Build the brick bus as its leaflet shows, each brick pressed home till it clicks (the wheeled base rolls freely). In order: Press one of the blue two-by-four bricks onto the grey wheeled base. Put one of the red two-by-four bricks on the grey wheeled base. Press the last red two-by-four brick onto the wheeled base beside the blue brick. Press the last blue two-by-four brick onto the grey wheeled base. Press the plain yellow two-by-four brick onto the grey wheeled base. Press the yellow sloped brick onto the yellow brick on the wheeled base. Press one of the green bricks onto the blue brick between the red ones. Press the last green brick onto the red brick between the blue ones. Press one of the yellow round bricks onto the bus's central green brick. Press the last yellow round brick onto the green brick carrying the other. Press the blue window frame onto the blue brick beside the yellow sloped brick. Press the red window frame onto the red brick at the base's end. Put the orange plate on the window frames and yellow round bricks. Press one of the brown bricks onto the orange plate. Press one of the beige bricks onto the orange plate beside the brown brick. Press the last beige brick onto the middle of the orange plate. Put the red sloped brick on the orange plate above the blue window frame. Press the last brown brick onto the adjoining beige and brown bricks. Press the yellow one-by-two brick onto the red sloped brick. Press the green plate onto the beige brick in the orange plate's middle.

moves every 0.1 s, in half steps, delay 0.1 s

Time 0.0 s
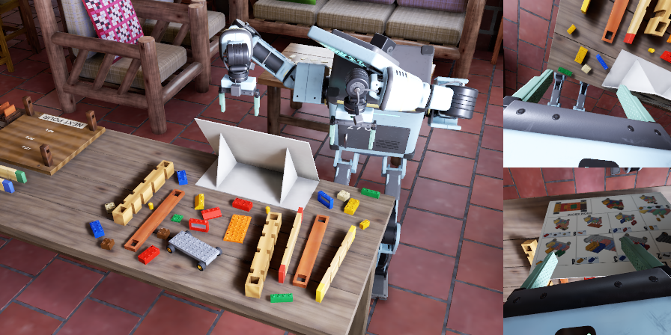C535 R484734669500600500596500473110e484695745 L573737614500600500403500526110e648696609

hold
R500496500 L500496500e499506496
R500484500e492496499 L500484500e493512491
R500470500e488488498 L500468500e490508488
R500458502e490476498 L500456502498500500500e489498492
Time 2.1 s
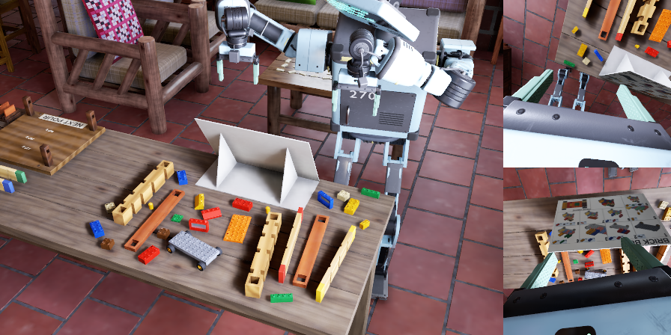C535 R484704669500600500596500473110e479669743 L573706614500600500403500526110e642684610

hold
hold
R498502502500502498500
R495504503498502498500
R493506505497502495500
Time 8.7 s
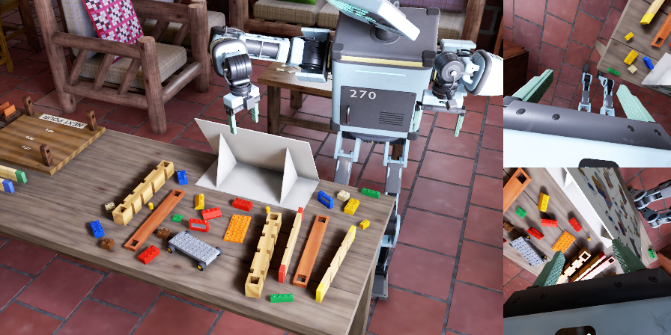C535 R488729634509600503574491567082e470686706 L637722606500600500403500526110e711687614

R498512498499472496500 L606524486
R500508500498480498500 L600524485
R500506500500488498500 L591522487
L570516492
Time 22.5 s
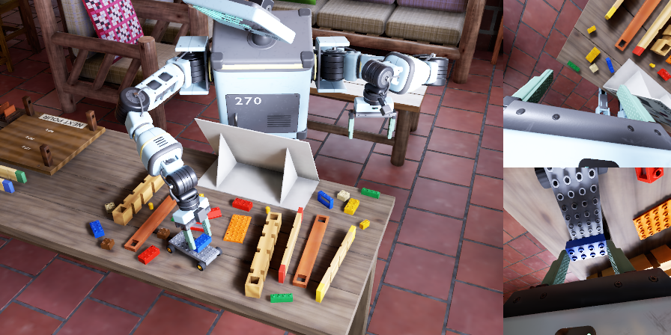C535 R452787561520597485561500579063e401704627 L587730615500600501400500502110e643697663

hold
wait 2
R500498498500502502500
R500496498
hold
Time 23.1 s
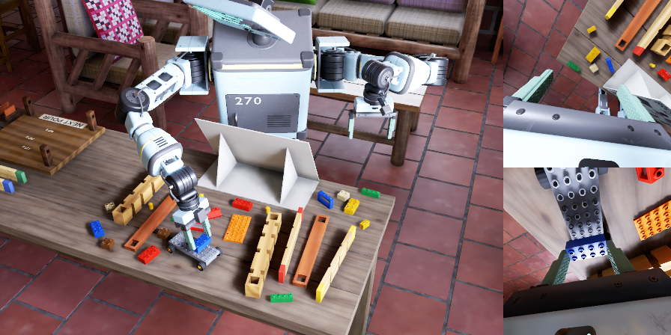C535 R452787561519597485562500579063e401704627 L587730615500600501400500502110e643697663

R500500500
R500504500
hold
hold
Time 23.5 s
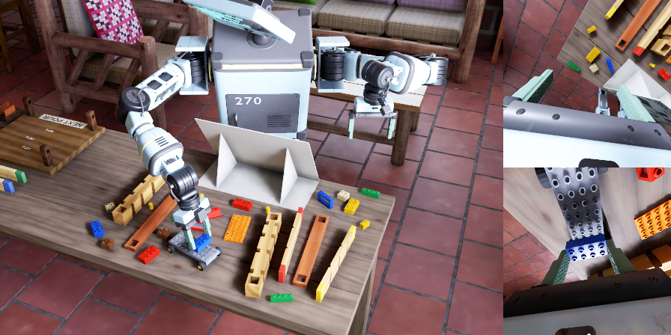C535 R452786561519597485562500578063e402704627 L587730615500600501400500502110e643697663

hold
R493488505e493484505
R486476510
R475464516
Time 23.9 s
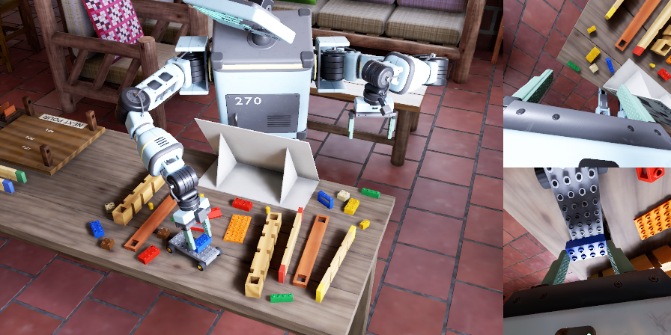C535 R452786561519597485562500578063e401703628 L587730615500600501400500502110e643697663

R470462523
R468464523
R474476520
R486488512
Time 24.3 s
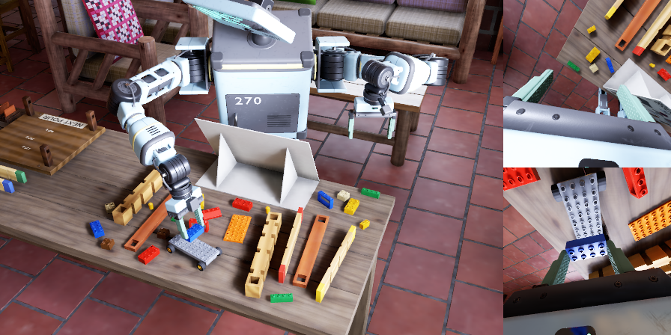C535 R446778565519597484562501578063e394698632 L587730615500600501400500502110e643697663

hold
hold
hold
hold
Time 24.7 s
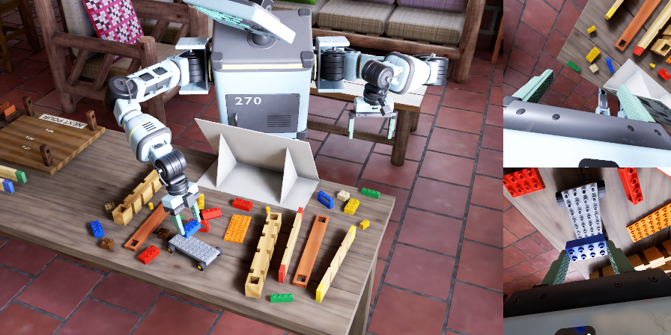C535 R444777567519597484562500578063e392697634 L587730615500600501400500502110e643697663

R493488505
R486476510
R477464518
R470462523
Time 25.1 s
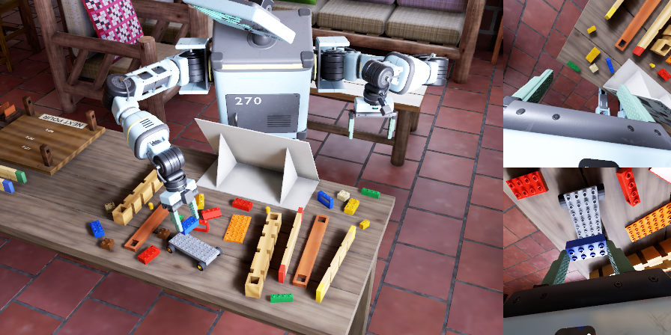C535 R442773568519597484562500579063e390696635 L587730615500600501400500502110e643697663

R468466523e471478529
R474476520
R486488512
hold
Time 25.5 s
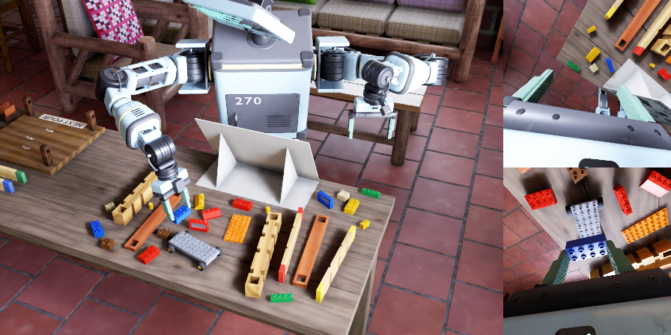C535 R436767573519597484562500578063e384692641 L587730615500600501400500502110e643697663

R500500500
hold
R502502498
R509514493
R518530487
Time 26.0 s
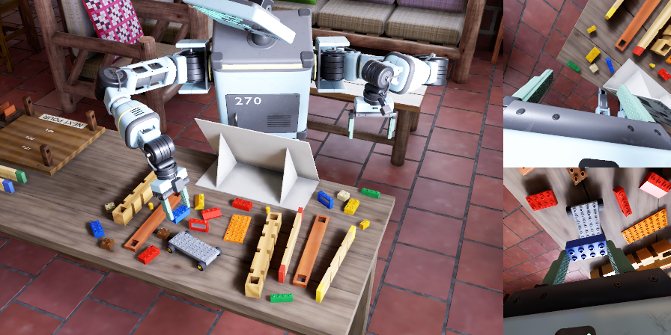C535 R436767573519597484562500579063e384692642 L587730615500600500400500502110e643697663

R530550479
R542564471500502500500
R546574469e552536456
R546570469500502498500e554536458
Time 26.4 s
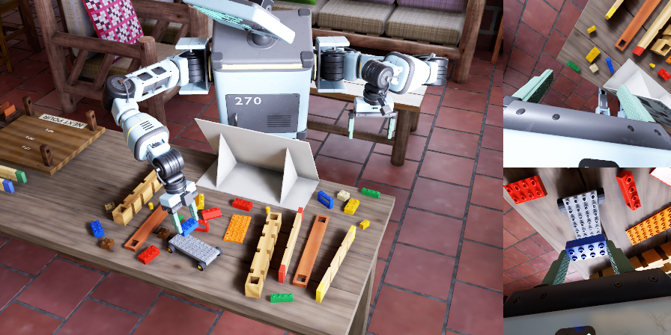C535 R443779568519597485562500578063e390697635 L587730615500600501400500502110e643697663

R537556476
R525540484
R512520490
R502512498
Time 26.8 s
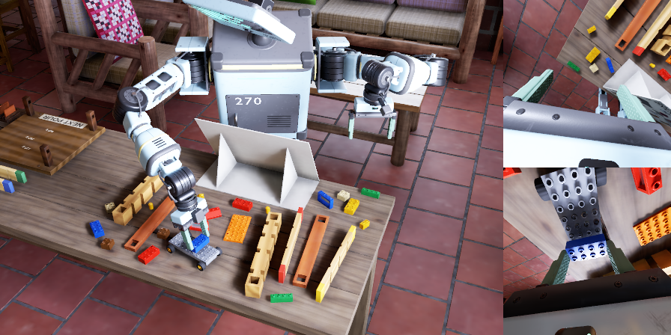C535 R450790563520597485563499578063e399704628 L587730615500600501400500502110e643697663

hold
R500500500
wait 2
R505500497
R507502495
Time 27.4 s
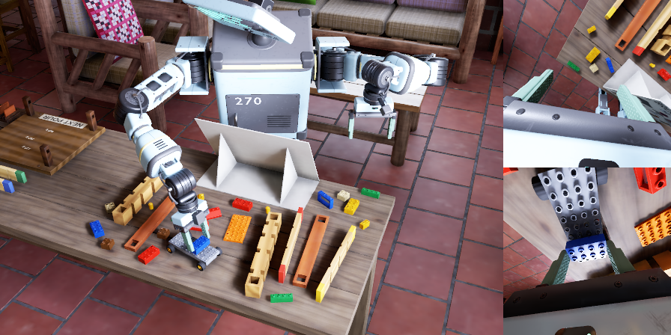C535 R450791563519597485563499578063e400705628 L587730615500600501400500502110e643697663

R507504495
R503506496
R502508498
R502510498
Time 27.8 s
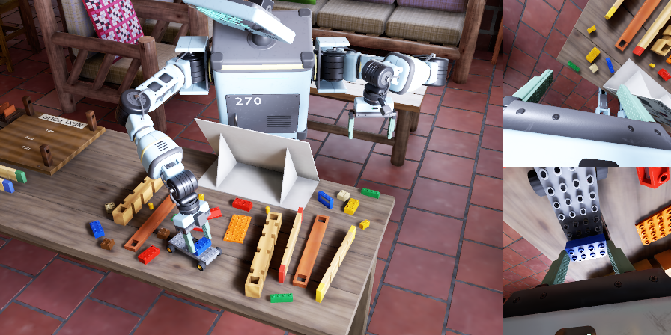C535 R451791562519597485563499578063e401706627 L587730615500600501400500502110e643697663

R500512500502500500500
R497520504
R497530506
R494538509504500501500
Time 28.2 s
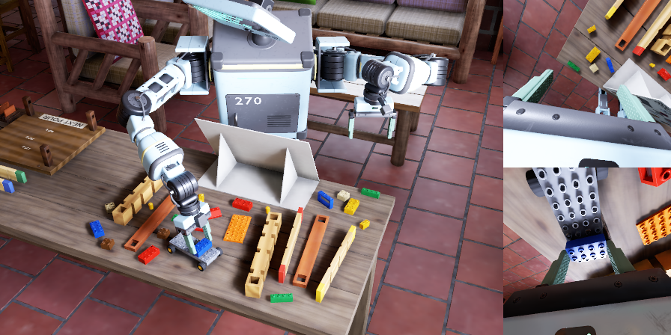C535 R452792562520597485563499578063e402707627 L587730615500600500400500502110e643697663

R494544511
R494548511
hold
R494544511
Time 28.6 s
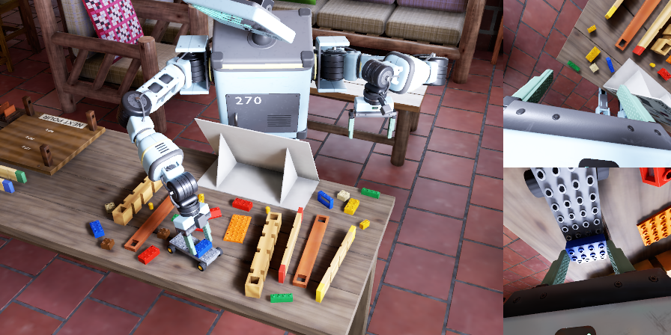C535 R452793562521597485563499577063e402708627 L587730616500600500400500502110e643697663

hold
hold
hold
R494544511504500501500
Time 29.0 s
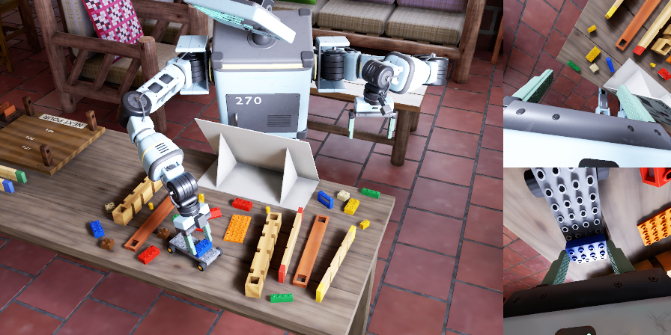C535 R452793562521597485563499577063e402708627 L587730616500600500400500502110e643697663

hold
hold
hold
hold
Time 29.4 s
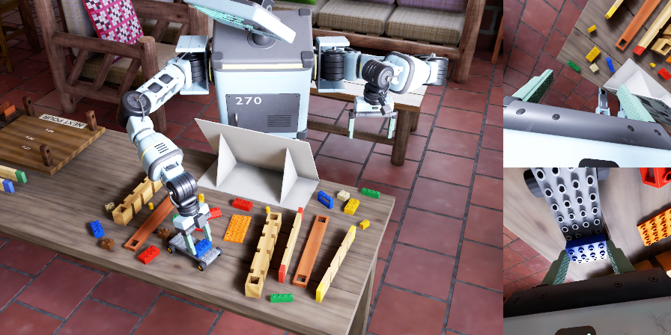C535 R452793562521597484563499577063e401708627 L587730616500600500400500502110e643697663

R496546510504498501512
hold
hold
hold
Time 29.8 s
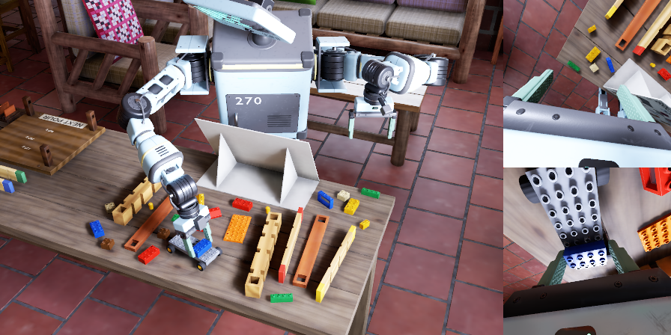C535 R451796563521597486563498578070e402711627 L587730616500600500400500502110e643697663

R500494502500500500507
R499494504
R495490503500498500500e495484503
R490482512500492502500
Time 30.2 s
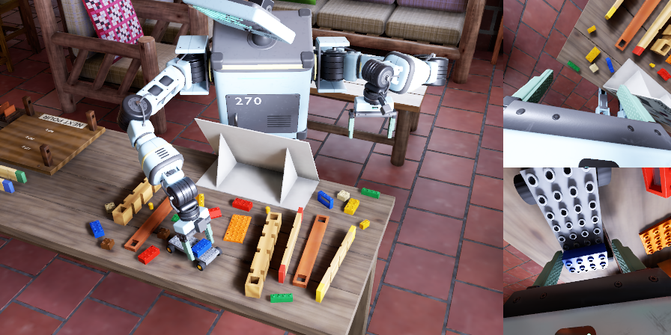C535 R451798563521597486563498578082e402710627 L587729615500600500400500502110e643697663

R481476525497486506500
R471478542497478508500
R463482552499470508500
R459490562498464510500
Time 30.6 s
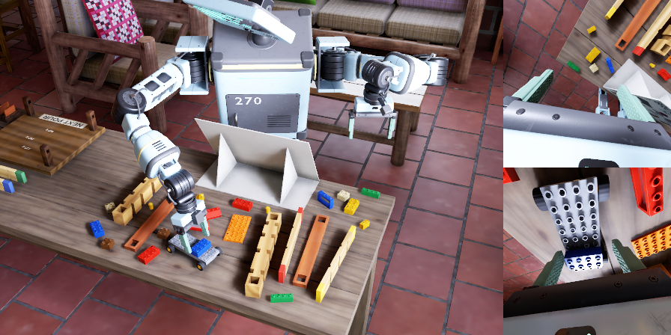C535 R448793568519597486554501584082e396705630 L587730615500600500400500502110e643697663

R456496568496462510500
R459500572498462510500e450484542
R463500575498462510500e454486543
R469502576499462508500e451502548
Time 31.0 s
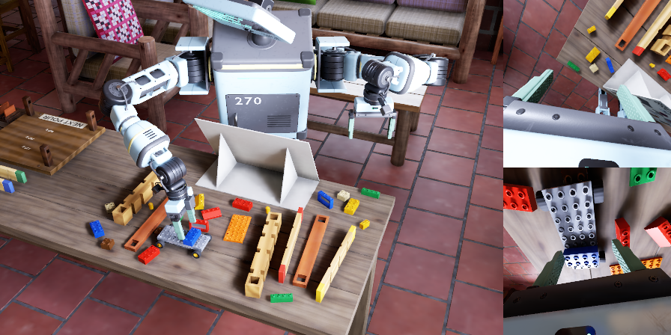C535 R439792582516598489530506595082e385702639 L587730615500600500400500502110e643697663

R473502577499462508500e455510547
R481504578500462510500
R493502578498462510500e469508537
R509502577499462508500e477518530
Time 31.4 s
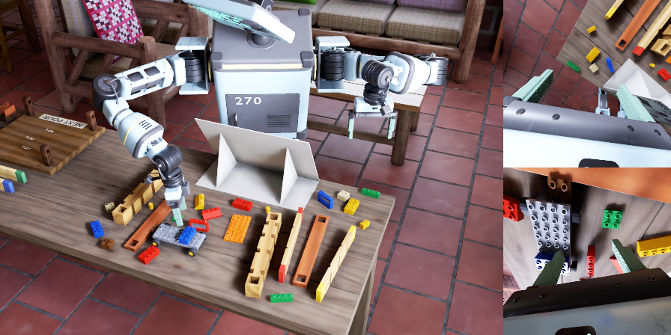C535 R433792599512599491501509600082e376702649 L587730615500600501400500502110e643697663

R522502573501462506500e489512514
R538502563501462508500
R554502554501462508500
R566502544501462506500
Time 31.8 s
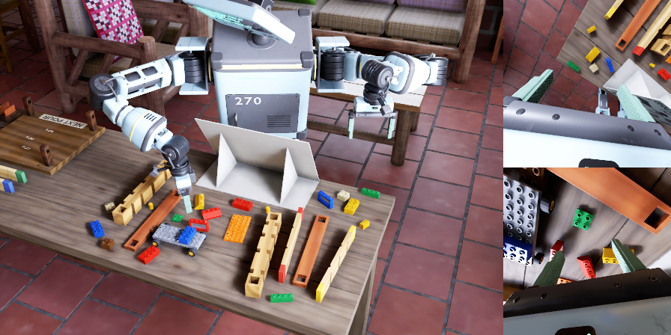C535 R438792614508599493472509596082e374704652 L587730615500600501400500502110e643697663

R571502534501462506500
R575502525501462506500
R578502517501460506500e572494433
R579502511503460507500
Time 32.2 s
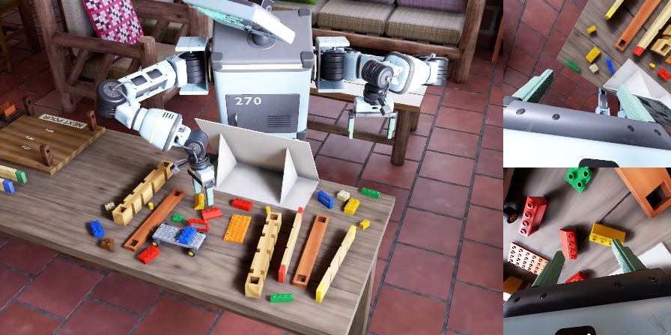C535 R453792622505600495446507584082e383704641 L587730615500600500400500502110e643697663

R580504506503462507500
R579510503501462504500
R573518502501462504500
R565524499503466505500
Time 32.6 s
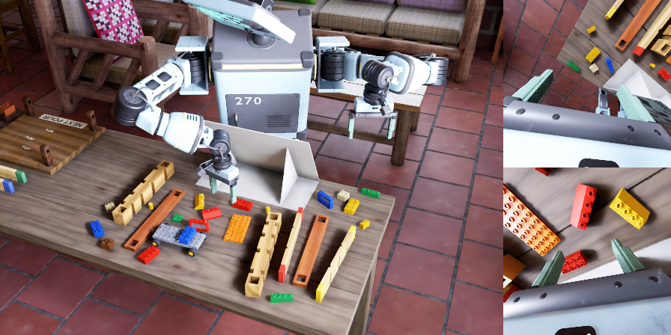C535 R468793623501600497426503567082e401705628 L587730615500600501400500502110e643697663

R555526499503470505500
R539520499502478502500
R523516498500486500500
R510512500
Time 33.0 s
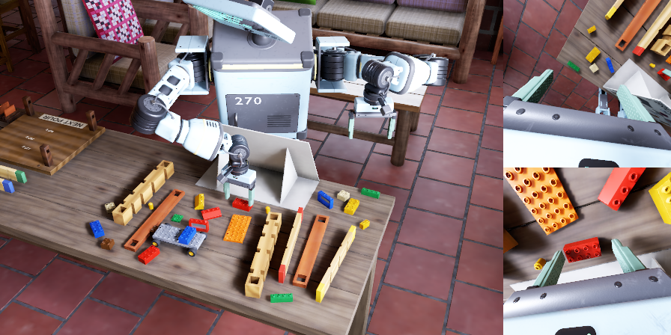C535 R481798623498600499411499546082e414708622 L587730615500600501400500502110e643697663

R504510501e509500497
hold
hold
R498500500
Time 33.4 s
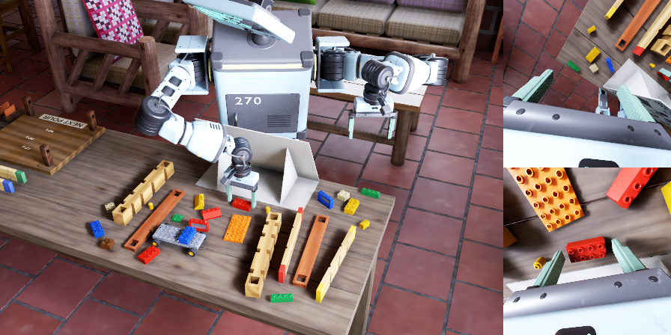C535 R483800623499600499410499544082e417709621 L587730615500600500400500502110e643697663

hold
hold
R500504500500502500500
R500508498502504498500
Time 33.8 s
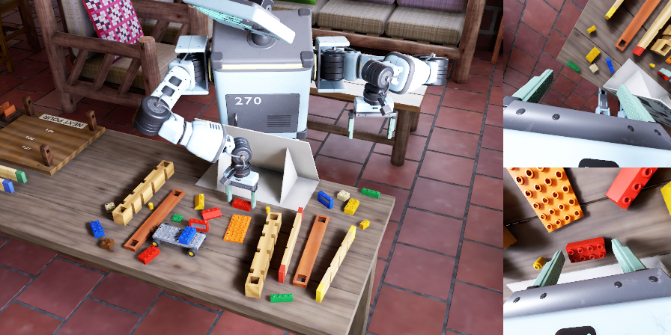C535 R483800623499600499410499544082e416709621 L587730615500600501400500502110e643697663

R502512498
R500514498
R500510500
hold
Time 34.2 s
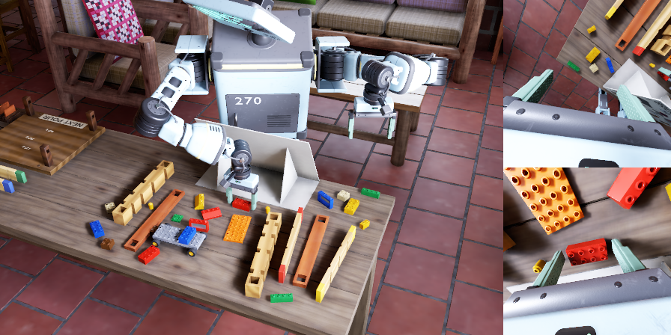C535 R483802623500600500411499545082e416710621 L587730615500600501400500502110e643697663

hold
R500500500500500500460
R500500500500500500460
R500500500500500500460
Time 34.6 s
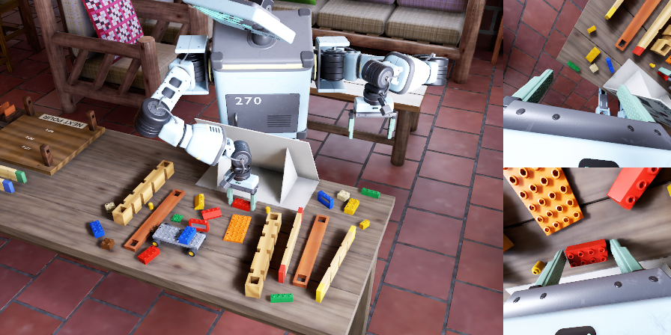C535 R483803623500600500411500545077e416711621 L587730615500600501400500502110e643697663

R500500500500500500460
R500500500500500500490
R500500500500500500490
R500496500500500500490
R500488500
R498478498500504500500
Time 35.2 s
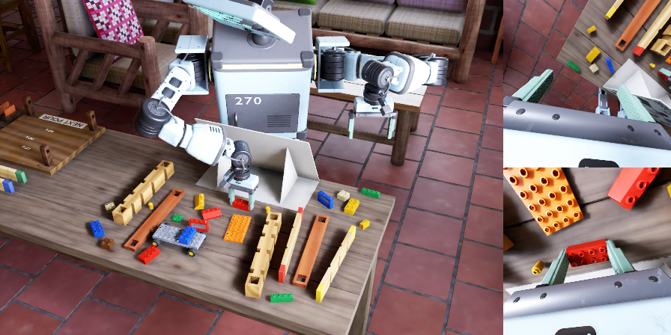C535 R483803623500600500411499545063e416711621 L587730615500600501400500502110e643697663

R497468493500508500500
R495462483500514500500
R490460474500522500500
R488462465500530500500
